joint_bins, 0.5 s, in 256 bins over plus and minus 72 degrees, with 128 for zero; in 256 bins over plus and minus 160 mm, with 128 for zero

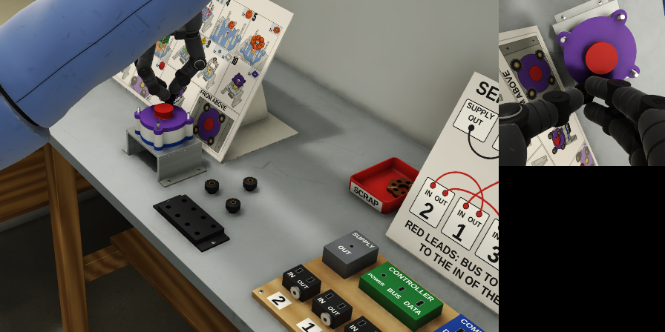R joints 125 20 -114 114 -65 24 33, 656 3 134, 1 1 -100, -87 50 0, 0, tips 0 -9 174, 15 12 178, -15 13 178. Torso joints 546. Camera -159 -977 832, 60 57 -56, 71 -70 5

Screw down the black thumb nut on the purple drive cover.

125 129 132 128 123 127 217 0 128 131 127 128 125 127 128 125 128 128
